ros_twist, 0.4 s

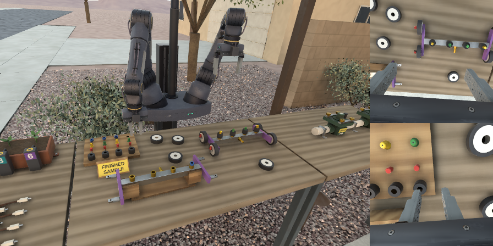R 380 -305 114, 1 0 -100, -1 100 0, 32. L 430 113 408, 0 0 -100, 0 100 0, 110. Base. Camera 1260 -419 641, -82 34 -47, 35 93 6

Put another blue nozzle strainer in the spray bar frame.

right_twist: {linear: {x: -0.190, y: -0.131, z: -0.043}, angular: {x: 0.00, y: 0.00, z: 0.00}}
right_gripper: {position: 0.032}
left_twist: {linear: {x: 0.000, y: 0.000, z: 0.000}, angular: {x: 0.00, y: 0.00, z: 0.00}}
left_gripper: {position: 0.110}
cmd_vel: {linear: {x: 0.000, y: 0.000}, angular: {z: 0.000}}
